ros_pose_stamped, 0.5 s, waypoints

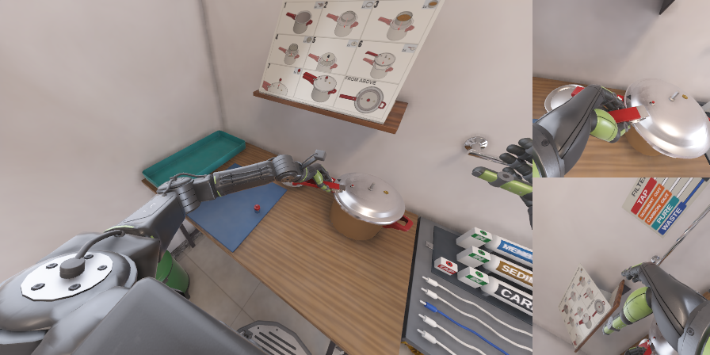R 457 -205 474, 59 79 16, 79 -61 10, 96, tips 15 -12 123, 21 106 124, 4 106 125, -13 107 122, -28 104 102. L 587 27 181, 9 -70 -71, -99 -16 4, 17, tips 15 -32 123, 21 -67 126, 3 -61 125, -13 -59 121, -27 -59 109. Base. Head 26 44. Camera 96 35 645, 65 32 -69, 44 -90 0
right_pose: {position: {x: 0.4567, y: -0.2049, z: 0.4739}, orientation: {x: -0.565, y: -0.321, z: -0.696, w: 0.307}}
right_gripper: {position: 0.0960}
right_thumb: {thumb_x: 0.0149, thumb_y: -0.0120, thumb_z: 0.1231}
right_index: {index_x: 0.0211, index_y: 0.1056, index_z: 0.1242}
right_middle: {middle_x: 0.0039, middle_y: 0.1063, middle_z: 0.1253}
right_ring: {ring_x: -0.0125, ring_y: 0.1067, ring_z: 0.1216}
right_little: {little_x: -0.0281, little_y: 0.1044, little_z: 0.1022}
left_pose: {position: {x: 0.5872, y: 0.0265, z: 0.1815}, orientation: {x: 0.708, y: -0.593, z: 0.281, w: 0.262}}
left_gripper: {position: 0.0174}
left_thumb: {thumb_x: 0.0153, thumb_y: -0.0318, thumb_z: 0.1235}
left_index: {index_x: 0.0209, index_y: -0.0675, index_z: 0.1257}
left_middle: {middle_x: 0.0035, middle_y: -0.0609, middle_z: 0.1250}
left_ring: {ring_x: -0.0125, ring_y: -0.0594, ring_z: 0.1212}
left_little: {little_x: -0.0268, little_y: -0.0594, little_z: 0.1090}
base: {forward: 0.0000, left: 0.0000, turn_left: 0.000}
head: {pan: 0.451, tilt: 0.762}

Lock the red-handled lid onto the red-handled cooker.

right_pose: {position: {x: 0.4570, y: -0.2047, z: 0.4739}, orientation: {x: -0.565, y: -0.320, z: -0.696, w: 0.307}}
left_pose: {position: {x: 0.6068, y: 0.0310, z: 0.1800}, orientation: {x: 0.660, y: -0.645, z: 0.262, w: 0.281}}
left_gripper: {position: 0.0022}
left_thumb: {thumb_x: 0.0219, thumb_y: -0.0814, thumb_z: 0.0910}
left_index: {index_x: 0.0200, index_y: -0.0286, index_z: 0.1067}
left_middle: {middle_x: 0.0043, middle_y: -0.0506, middle_z: 0.1201}
left_little: {little_x: -0.0269, little_y: -0.0589, little_z: 0.1089}
base: {forward: 0.0000, left: 0.0001, turn_left: 0.000}
